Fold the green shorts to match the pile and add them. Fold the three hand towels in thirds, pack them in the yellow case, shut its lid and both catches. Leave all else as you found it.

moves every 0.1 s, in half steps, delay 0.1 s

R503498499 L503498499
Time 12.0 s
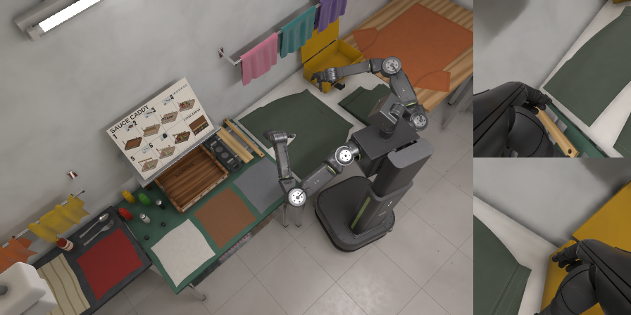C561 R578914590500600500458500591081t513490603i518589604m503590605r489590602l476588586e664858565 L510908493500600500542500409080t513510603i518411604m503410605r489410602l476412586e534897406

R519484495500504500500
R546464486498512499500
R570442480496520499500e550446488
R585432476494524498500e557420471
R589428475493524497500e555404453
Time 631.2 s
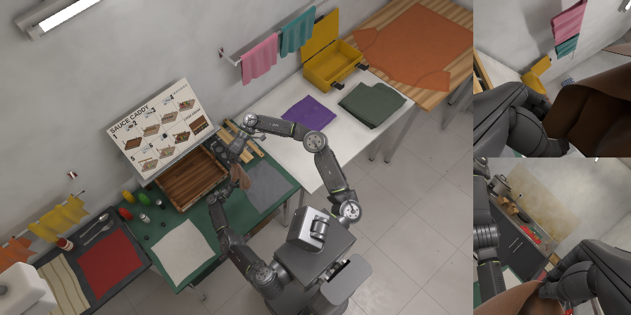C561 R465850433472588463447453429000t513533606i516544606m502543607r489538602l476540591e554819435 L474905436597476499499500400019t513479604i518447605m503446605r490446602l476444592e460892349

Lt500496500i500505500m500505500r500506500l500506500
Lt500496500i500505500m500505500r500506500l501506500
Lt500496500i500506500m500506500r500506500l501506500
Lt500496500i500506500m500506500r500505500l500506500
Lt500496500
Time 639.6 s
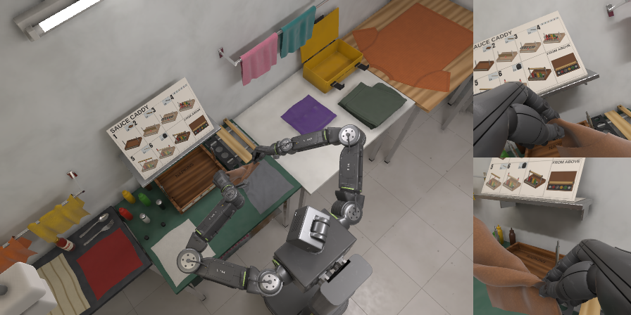C561 R486884450447575460427484566000t513534606i516545606m503542607r489538602l476540591e592822440 L453856419500584554571538441000t513464605i519456605m504462605r490462603l476460592e427837319

hold
hold
hold
hold
L501502498
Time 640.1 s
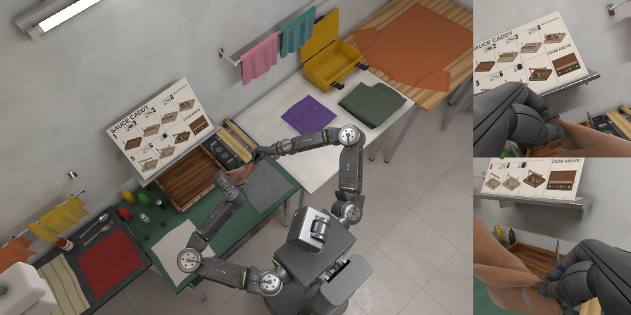C561 R486884450447575460427484566000t513534606i516545606m503542607r489538602l476540591e592822441 L453856419499584554571538441000t513464605i519456605m504462605r490462603l476460592e427837319

hold
hold
hold
L501498498
hold
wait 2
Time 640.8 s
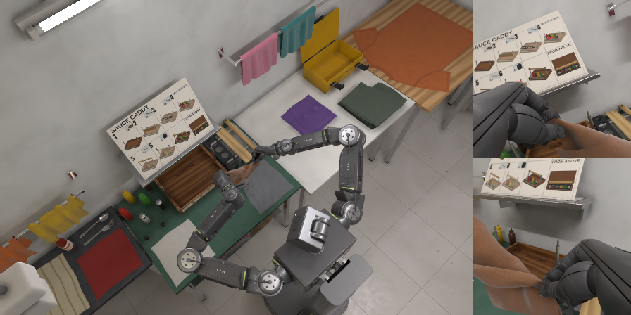C561 R486884450447575460427484566000t513534606i516545606m503542607r489538602l476540591e592822441 L453856419499584554571538441000t513464605i519456605m504462605r490462603l476460592e427837320

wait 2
Rt501516494i501491497m501495497r500503501l500502501
Rt500501498i501504500m500508499r499510501l497511502
Rt499483499i501517500m500519499r499523501l499524501
Rt499476499i499520499m501520499r500526500l501525500
Rt499477500i500518499m501513499
Rt500488499m501510499r501509499l502508499
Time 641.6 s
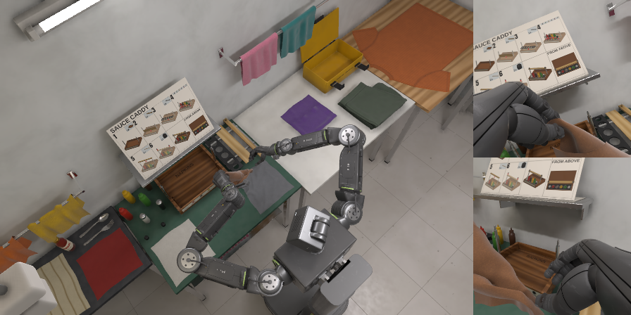C561 R486884450447575460427484566030t513518605i518561606m503560606r489562603l475564593e592822441 L453856419499584554571538441000t513464605i519456605m504462605r490462603l476460592e427837320

Rr501503499l501503499
Rt500499500m500504500
hold
hold
hold
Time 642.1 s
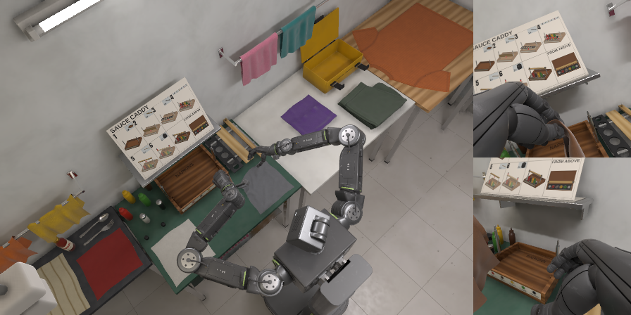C561 R486884450447575460427484566045t512510605i518568605m504567605r490568602l477569592e592822441 L453856419499584554571538441000t513464605i519456605m504462605r490462603l476460592e427837320

R503498499
hold
hold
R503500499
hold
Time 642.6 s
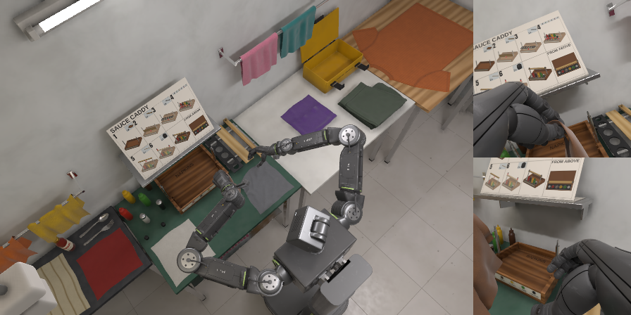C561 R486884450447575460427484566045t512511605i518568605m504567605r490568602l477569592e592822441 L453856419499584554571538441000t513464605i519456605m504462605r490462603l476460592e427837320

hold
hold
hold
R503500499
hold
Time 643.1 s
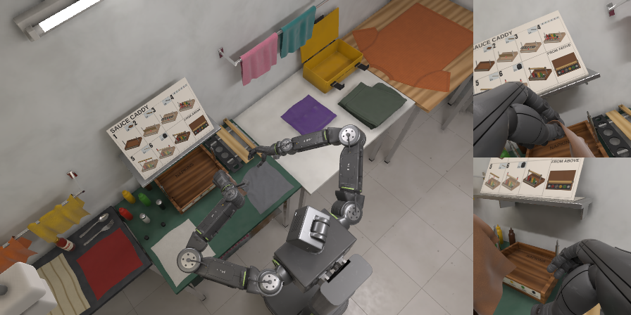C561 R486884450447575460427484566045t512511605i518568605m504567605r490568602l477569592e592823441 L453856419499584554571538441000t513464605i519456605m504462605r490462603l476460592e427837320

hold
hold
hold
hold
hold
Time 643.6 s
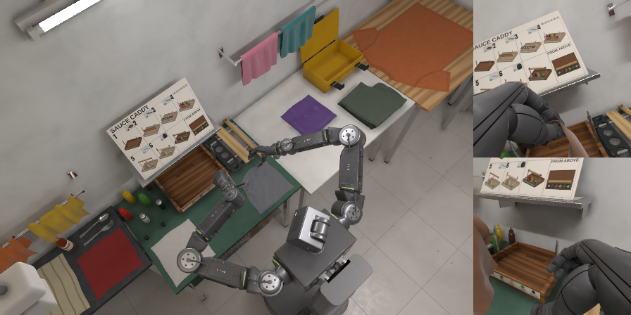C561 R486885450447575459427484566045t512511605i518568605m504567605r490568602l477569592e592823441 L453856419499584554571538441000t513464605i519456605m504462605r490462603l476460592e427837320

hold
hold
hold
hold
hold
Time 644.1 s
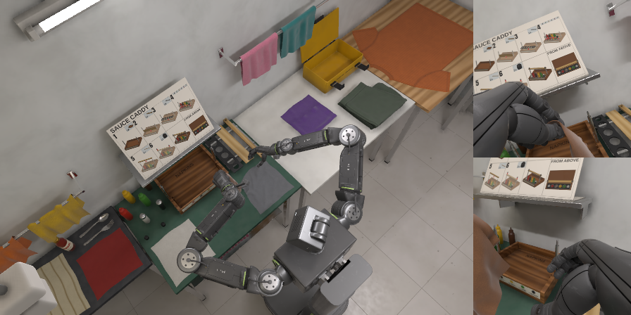C561 R486885450447575460427484566045t512511605i518568605m504567605r490568602l477569592e592823441 L453856419499584554571538441000t513464605i519456605m504462605r490462603l476460592e427837320

hold
hold
hold
hold
hold
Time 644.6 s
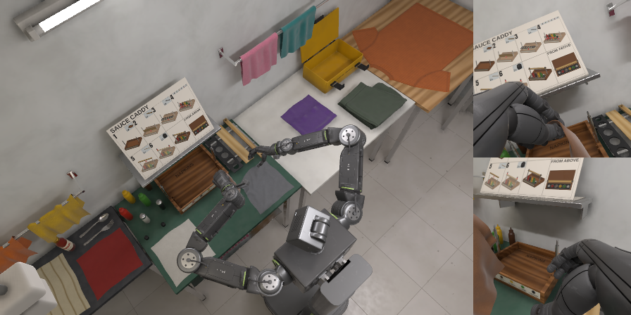C561 R486885450447575460427484566045t512511605i518568605m504567605r490568602l477569592e592823441 L453856419499584554571538441000t513464605i519456605m504462605r490462603l476460592e427837320

hold
hold
hold
R520512499494506504500
R538528502488510508500
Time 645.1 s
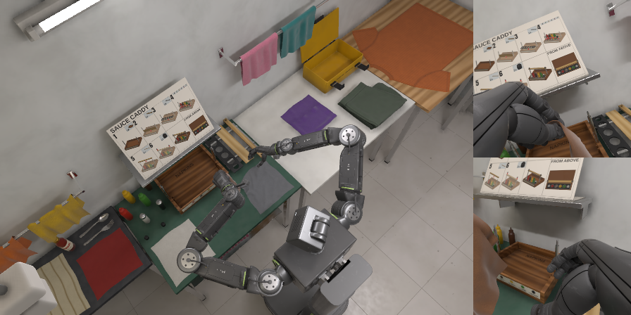C561 R486885450447574460427484566045t512511605i518568605m504567605r490568602l477569592e592823441 L453856419499584554571538441000t513464605i519456605m504462605r490462603l476460592e427837320

R554540504483514510500
R560544507482514512500
R560544507481516514500
R558544506481516514500
R556544505481516514500
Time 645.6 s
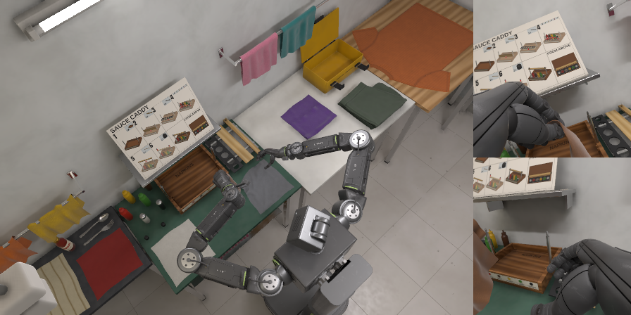C561 R496893452437565457435487575045t512511605i518568605m504567605r490568602l477569592e604836441 L453856419499584554571538441000t513464605i519456605m504462605r490462603l476460592e427837320

R554542504482514512500
R542530504488510508500
hold
hold
hold
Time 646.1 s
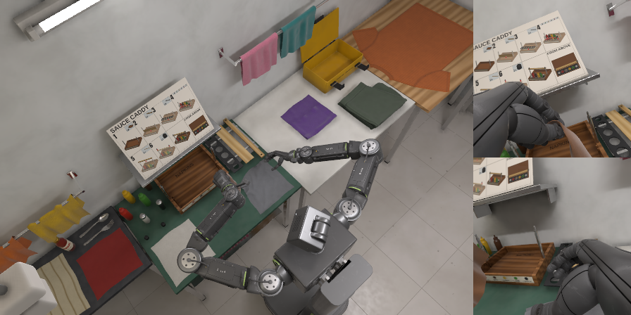C561 R505899453430556456442490581045t512511605i518568605m504567605r490568602l477569592e616850437 L453856419499584554571538441000t513464605i519456605m504462605r490462603l476460592e427837320

hold
hold
hold
hold
hold
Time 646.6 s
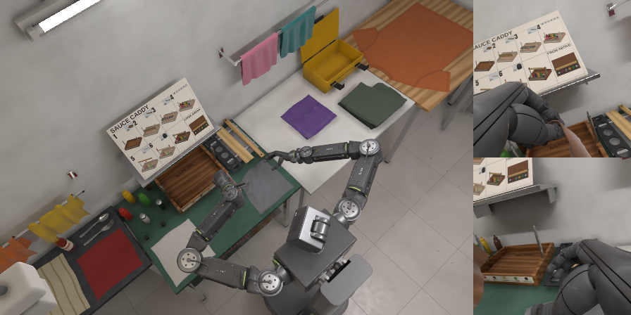C561 R505899453430556456442490581045t512511605i518568605m504567605r490568602l477569592e616850437 L453856419499584554571538441000t513464605i519456605m504462605r490462603l476460592e427837320

hold
hold
hold
hold
hold
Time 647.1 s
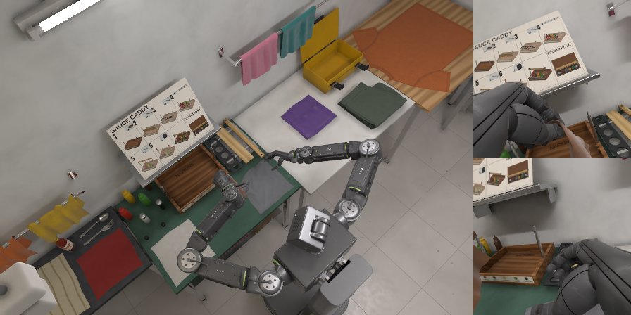C561 R505899453430556456442490581045t512511605i518568605m504567605r490568602l477569592e616850437 L453856419499584554571538441000t513464605i519456605m504462605r490462603l476460592e427837320

hold
hold
hold
hold
hold
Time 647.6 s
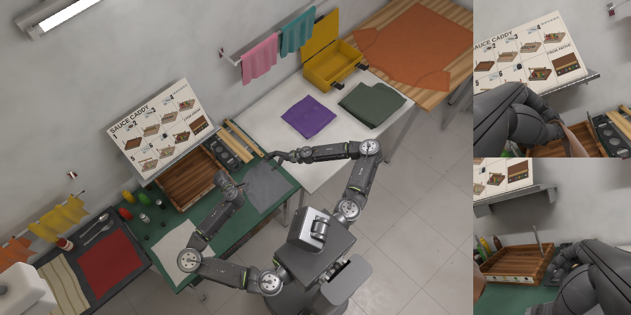C561 R505899453430556456442490581045t512511605i518568605m504567605r490568602l477569592e616850437 L453856419499584554571538441000t513464605i519456605m504462605r490462603l476460592e427837320

hold
hold
hold
hold
hold
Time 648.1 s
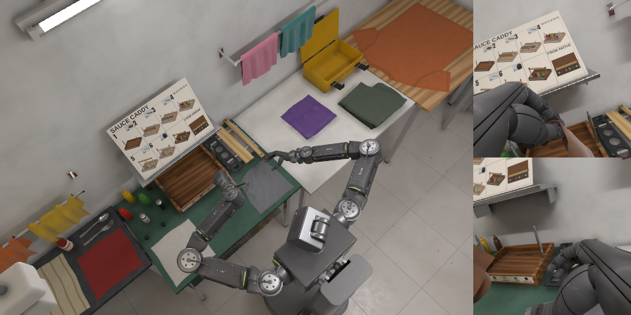C561 R505899453430556456442490581045t512511605i518568605m504567605r490568602l477569592e616850437 L453856419499584554571538441000t513464605i519456605m504462605r490462603l476460592e427837320

hold
hold
hold
hold
hold
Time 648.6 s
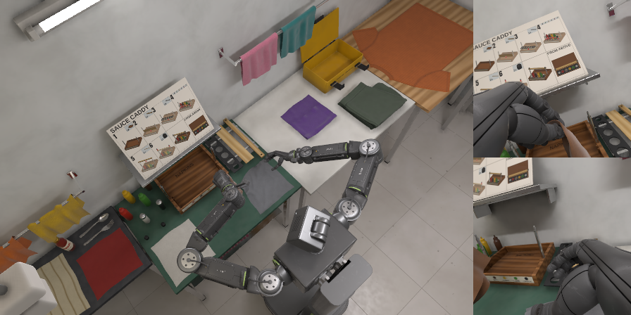C561 R505899453430556456442490581045t512511605i518568605m504567605r490568602l477569592e616850437 L453856419499584554571538441000t513464605i519456605m504462605r490462603l476460592e427837320

hold
hold
hold
hold
hold
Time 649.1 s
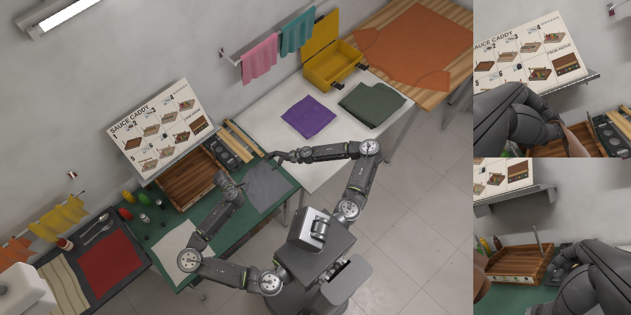C561 R505899453430556456442490581045t512511605i518568605m504567605r490568602l477569592e616850437 L453856419499584554571538441000t513464605i519456605m504462605r490462603l476460592e427837320

hold
hold
hold
hold
hold
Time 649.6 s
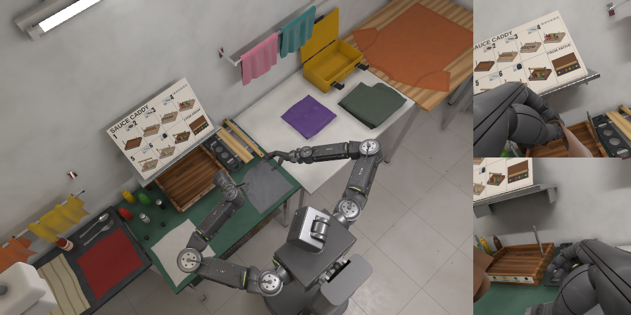C561 R505899453430556456442490581045t512511605i518568605m504567605r490568602l477569592e616850437 L453856419499584554571538441000t513464605i519456605m504462605r490462603l476460592e427837320

hold
hold
hold
hold
hold
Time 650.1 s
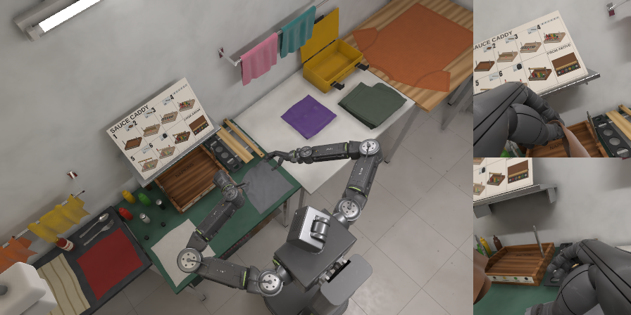C561 R505899453430556456442490581045t512511605i518568605m504567605r490568602l477569592e616850437 L453856419499584554571538441000t513464605i519456605m504462605r490462603l476460592e427837320

hold
hold
hold
hold
hold
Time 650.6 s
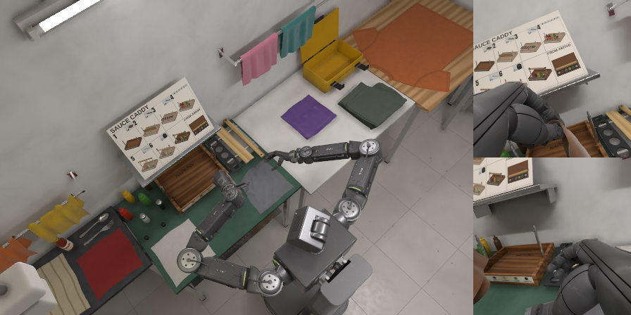C561 R505899453430556456442490581045t512511605i518568605m504567605r490568602l477569592e616850437 L453856419499584554571538441000t513464605i519456605m504462605r490462603l476460592e427837320

hold
hold
hold
hold
R494500489497508503500 L496498499500492500500e505484509
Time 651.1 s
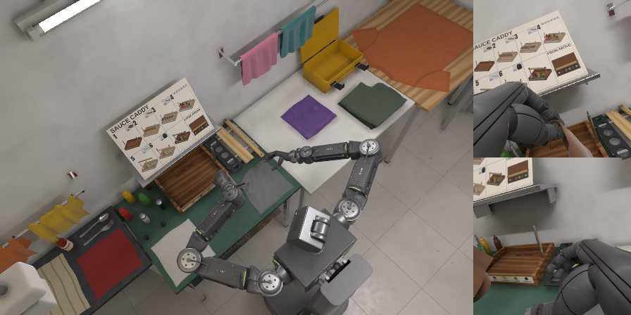C561 R505899453430556456442490581045t512511605i518568605m504567605r490568602l477569592e616850437 L453856419499584554571538441000t513464605i519456605m504462605r490462603l476460592e427837320

R488502482495514507500 L494496500500482500500e509472516
R484504476492520510500 L492494499501474503500e515456523
R482504476494520510500e500552494 L491494501501472503500e520444525
R482504476493522512500 L491494501501470503500e527424524
R482504476493522512500 L489494500500470500500e536408523
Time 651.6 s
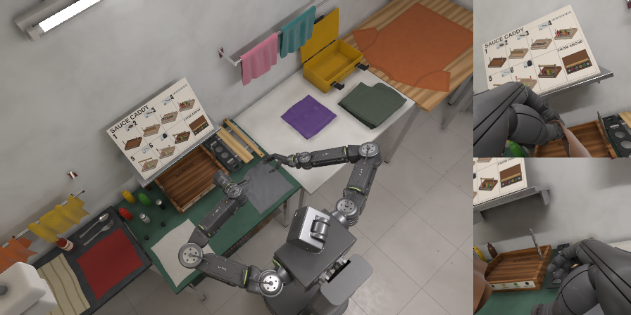C561 R502900450423551462451491587045t512511605i518568605m504567605r490568602l477569592e617855436 L452856420491584553578539451000t513464605i519456606m504462605r490462603l476460592e429831322

R480504475491522512500e491550494 L489494500499470502500e544400524
R481502473491520512500e490552494 L487494499499470502500e552404527
R481504473491520512500e488554493 L487494499501470503500e556412527
R481504473494520510500e486556492 L487494499501470503500e560420528
R480504475494522510500e482556491 L489492500501470503500e561430531
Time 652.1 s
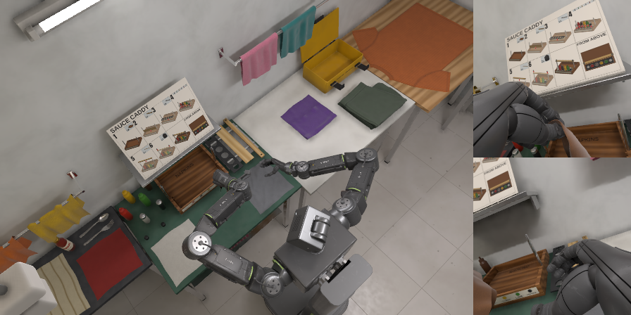C561 R497901445413542473467493594045t512511605i518568605m504567605r490568602l477569592e615868435 L448855420478584551587540471000t514464605i519456606m504462605r490462603l476460592e440809329

R480504475494522510500e479560487 L489492500499470502500e563438531
R480504475491522512500e478562485 L489492500500470500500e563446531
R479504472491520512500e475566482 L489494500500470500500e563454531
R476506469494520510500e470574477 L489494500502470501500e562462533
R473508466496522509500e464580471 L487496501501470503500e561470537
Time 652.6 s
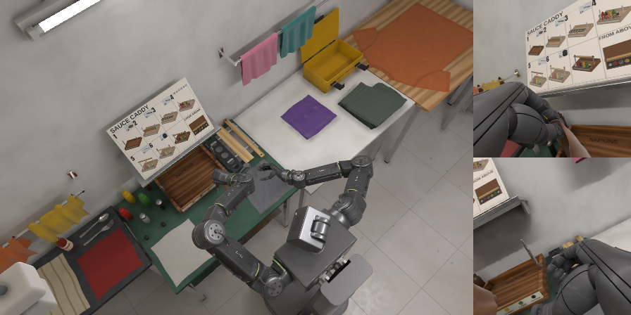C561 R492902440407534484482497598045t512511605i518568605m504567605r490568602l477569592e611880431 L446854421468583545591540490000t514463605i519456606m504463605r490462603l476460592e453798335

R470510462498522510500e458586464 L486498503499470502500e558476538
R470510462498522510500e455588456 L485498505500472500500e558482538
R470510462498522510500e451582455 L487498506500472500500e556488537
R470508462498522510500e449574456 L487498506500472500500e556492537
R469508460500522511500e447574449 L487498506500470500500e554496538
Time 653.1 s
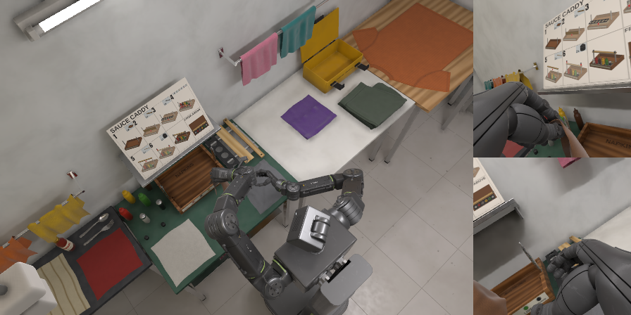C561 R486904433404528498498498600045t512511605i518568605m504567605r490568602l477569592e602897423 L442854422459583537591541509000t514463605i519456606m504463605r490462603l476460592e464794342

R469510460500522511500e444574439 L487498506500470500500e554500538
R468510461498522510500e445570433 L485498505500470500500e553504540
R470510462497522512500e445566427 L486498503500470500500e554506538
R468510461497522512500e444564418 L485498505500470500500e553510540
R472510463498520510500e448558415 L488498504501472503500e552514538
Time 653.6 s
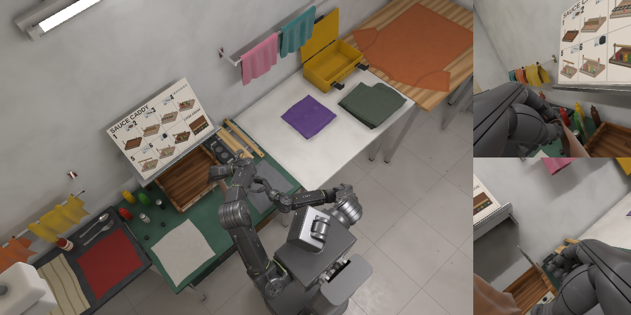C561 R480906427403521512512499599045t512511605i518568605m504567605r490568602l477569592e593909413 L439854423453583529588540527000t514463605i519456606m504463605r490462603l476460592e473794349

R479506472500514506500e461540435 L492498503e536512527
hold
L499498497500496500500
hold
hold
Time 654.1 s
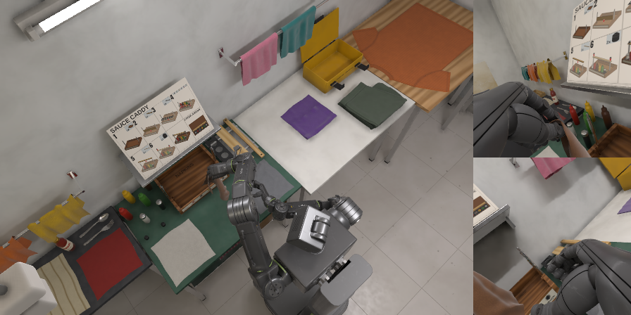C561 R477907423403517519520500598045t512511605i518568605m504567605r490568602l477569592e586917401 L438854424450583524584541536000t515463605i519456606m504463605r490462603l476460592e480795354

hold
hold
hold
hold
hold
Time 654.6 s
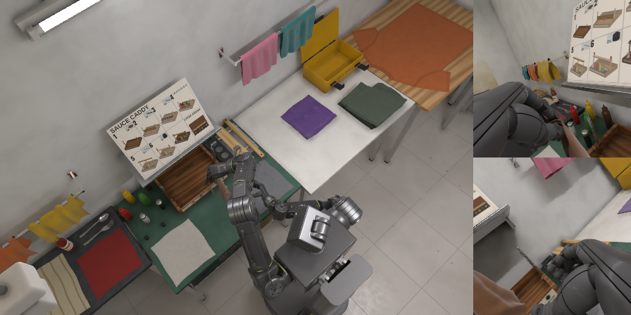C561 R477907423403517519519500598045t512511605i518568605m504567605r490568602l477569592e586917401 L438854424450583523584541536000t515463605i519456606m504463605r490462603l476460592e480795354

hold
hold
hold
hold
hold
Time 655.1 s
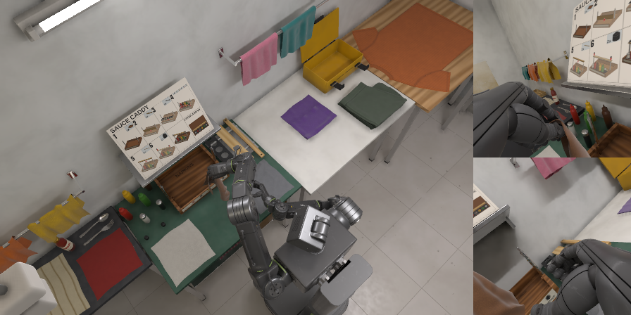C561 R477907423403517519519500598045t512511605i518568605m504567605r490568602l477569592e586917401 L438854424450583523584541536000t515463605i519456606m504463605r490462603l476460592e480795354

hold
hold
hold
hold
hold
hold
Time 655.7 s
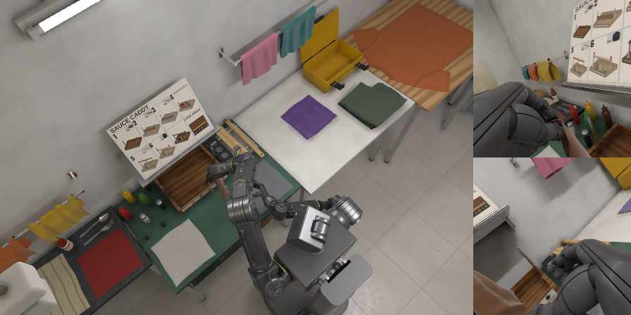C561 R477907423403517519519500598045t512511605i518568605m504567605r490568602l477569592e586917401 L438854424450583523584541536000t515463605i519456606m504463605r490462603l476460592e480795354

hold
hold
hold
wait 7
R493506495501502503500 L501488496
R487514490500504504500 L502478494
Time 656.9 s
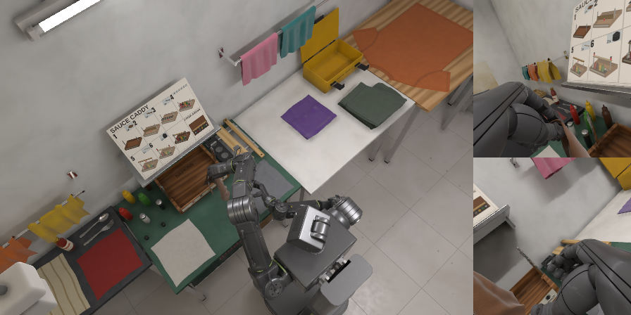C561 R477907423403517519519500598045t512511605i518568605m504567605r490568602l477569592e586917401 L438854424450583523584541536000t515463605i519456606m504463605r490462603l476460592e480795354

R482520486502506507500 L502472494e507490492
R480522486502506505500 L503470493e510488491
R480522486502506505500 L502468494e512488492
R480522486502506505500 L504468495e510488491
R480522486502506507500 L504468495e510490491
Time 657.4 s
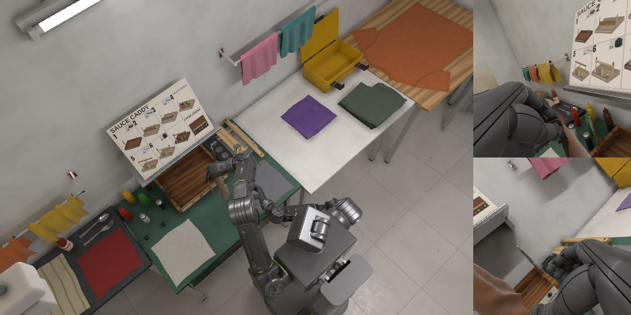C561 R473910422404514523523500597045t512511605i518568605m504567605r490568602l477569592e583919397 L438849424450583523584541536000t515463605i519456606m504463605r490462603l476460592e482793352

R480524486502506507500 L504468495e508490490
R479522487502506507500 L502468494e508490490
R479522487502506507500 L502468494e507490492
R479522487502506505500 L503468493e508490490
R480522486502506505500 L505470493e509492493
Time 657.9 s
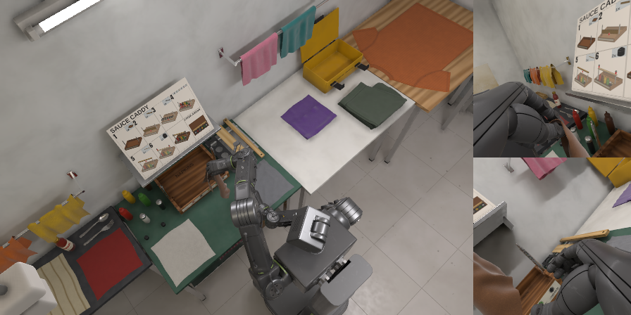C561 R469916419404508528528500596045t512511605i518568605m504567605r490568602l477569592e576921392 L439842423450583524584541536000t515463605i519456606m504463605r490462603l476460592e484790349

R482522486502506505500 L505470493e509492493
R480520486502506507500 L504468495e509492493
R477518487501506509500e471512437 L504468495e509492493
R479520487502506507500e473516399 L502470494e509492493
R489518489e482514405 L502478494
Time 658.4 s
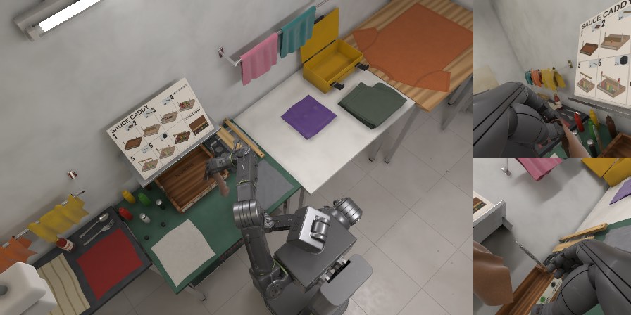C561 R465919417405503531531500595045t512511605i518568605m504567605r490568602l477569592e572922387 L440836422450583523584541536000t515463605i519456606m504463605r490462603l476460592e486788348

hold
hold
hold
hold
hold
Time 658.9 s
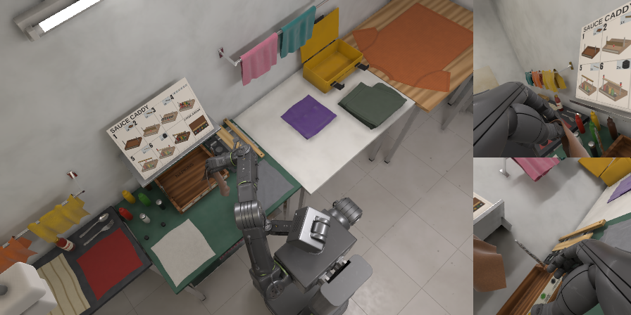C561 R463922416406502533533501594045t512511605i518568605m504567605r490568602l477569592e570923375 L440834422450583523584541536000t515463605i519456606m504463605r490462603l476460592e487787347

R501498498
hold
hold
hold
hold
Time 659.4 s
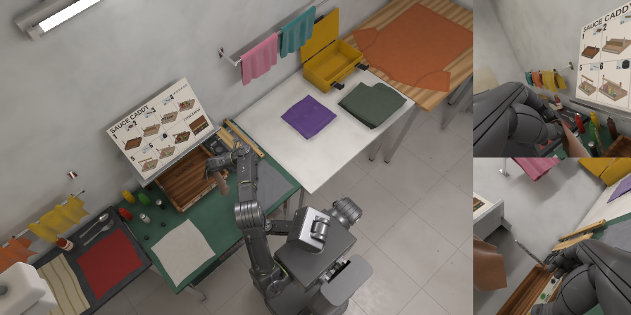C561 R463922416406502533533501594045t512511605i518568605m504567605r490568602l477569592e570923375 L440834422450583523584541536000t515463605i519456606m504463605r490462603l476460592e487787347

hold
hold
hold
hold
hold
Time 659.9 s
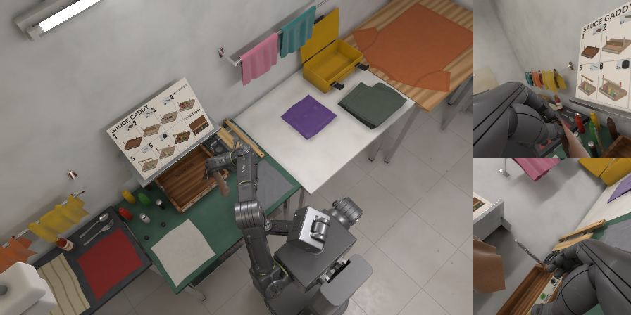C561 R463922416406502533533501594045t512511605i518568605m504567605r490568602l477569592e570923375 L440834422450583523584541536000t515463605i519456606m504463605r490462603l476460592e487787347

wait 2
R508496501499496497500 L497502492494508498500e482498491
R515494506500490496500 L492506488488516497500e464496482
R522492509500486494500 L487508484483522495500e448494473
R522490509500484494500 L488508482481524494500e443496471
R524490510500484494500 L486508481481526494500e442498468
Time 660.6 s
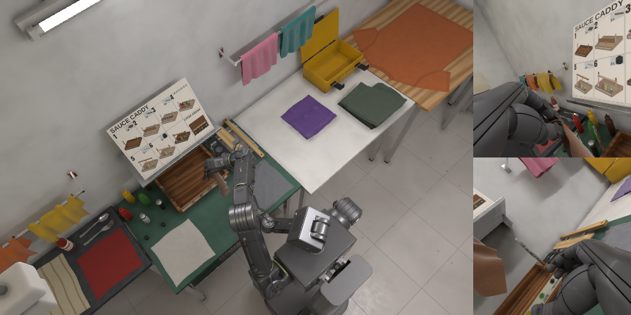C561 R466921417404505527527500596045t512511605i518568605m504567605r490568602l477569592e575923378 L438835420454586521588541524000t514463605i519456606m504463605r490462603l476460592e480786343

R524490510500484494500 L486508481481526494500e450498469
R524490510500484494500 L486508481482526497500e460498471
R522490509500484494500 L488510482482524497500e460502471
R524490510500484494500 L488508482481524494500
R524490510500484494500 L488508482481524494500
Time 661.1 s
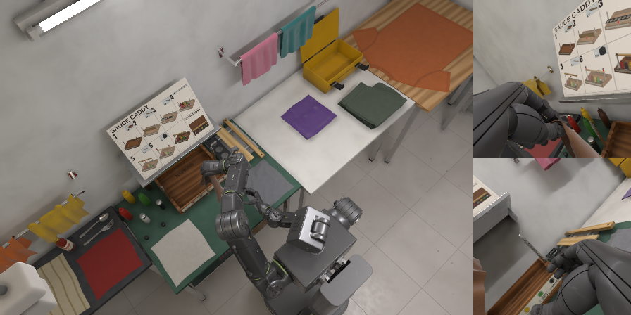C561 R470919419402510516516499599045t512511605i518568605m504567605r490568602l477569592e583923384 L435837417460590517592540502000t514463605i519455606m504463605r490462603l476460592e471786336

R524490510500484494500 L487510484481524494500
R522490509498484493500 L488508482481524494500
R522490509498484493500 L488510482481526494500
R522490509500484494500 L488508482481526494500
R524490510500484494500 L487510484480526496500e461510474
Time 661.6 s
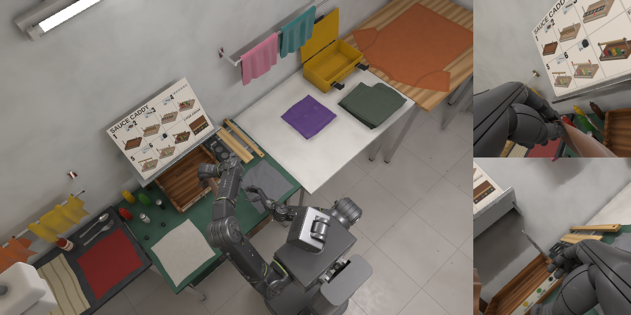C561 R474918421401514505505499600045t512511605i518568605m504567605r490568602l477569592e589921390 L433840414466593511592536482000t514462605i519455606m504463605r490462603l476460592e466786331

R522490509500484494500 L487510484482524497500e458516477
R514486508500484494500 L490512483478522500500e464516483
R504484506503484493500 L490516483477520504500
R496480505504482491500 L492516482476520507500
R494478504504482491500 L492518482475518509500
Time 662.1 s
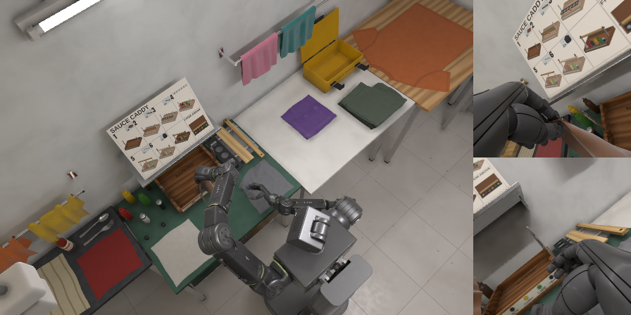C561 R477915423402520493492498600045t512511605i518568605m504567605r490568602l477569592e596916401 L430843410467594501586531460000t514462605i519455606m504462605r490462603l476460592e458788326

R492478503504482491500 L494518483475518509500
R494478504506482491500 L494518483475518509500
R492478503506482490500 L494518483475520509500
R494478504504482489500 L492518482473520509500
R492480503504482489500 L492518482473520509500
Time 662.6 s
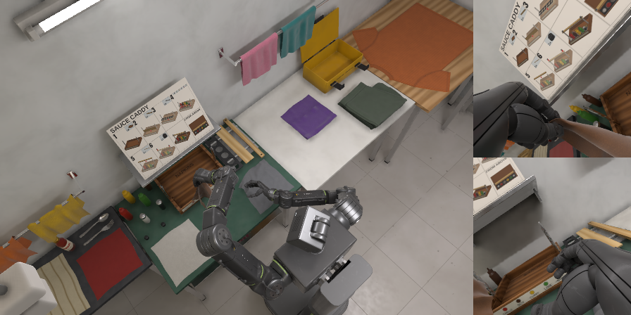C561 R475911423406527481480496598045t512511605i518568605m504567605r490568602l477569592e596909412 L428847406460591489578527443000t514462605i519455606m504462605r490462603l476460592e457789325

R494480504504482491500 L492518482473518509500
R492478503504482491500 L495518481475518509500
R494478504504482491500 L495518481475518509500e500498500
R492478503506482490500 L494518483475520509500e502498501
R492478503506482490500 L492518482475520509500
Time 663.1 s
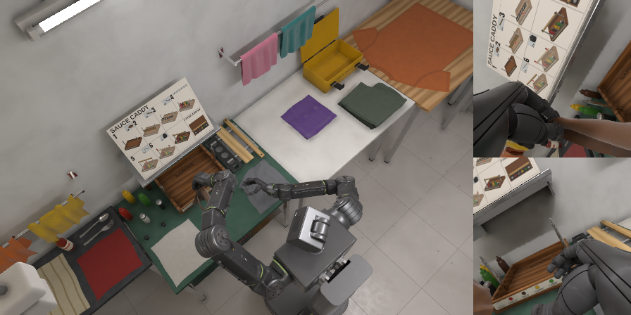C561 R474908424410533471468495595045t512511605i518568605m504567605r490568602l477569592e595903420 L426850403453586479568521430000t514462605i519455606m504462605r490462603l476460592e456789325

R491478505506482490500 L492520482475520509500
R494480504504484491500 L492518482475518509500e487510499
R497486503 L495512485e486510499
R500490500501494496500 L499506491490506503500
hold
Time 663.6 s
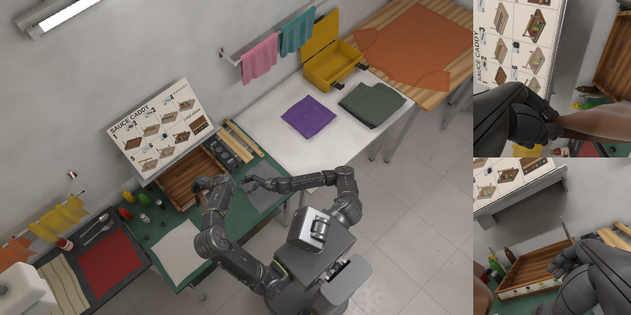C561 R472904425416540463458495591045t512511605i518568605m504567605r490568602l477569592e594893429 L424854400445578471558512419000t514462605i519455606m504462605r490462603l476460592e455790324

hold
hold
hold
hold
hold
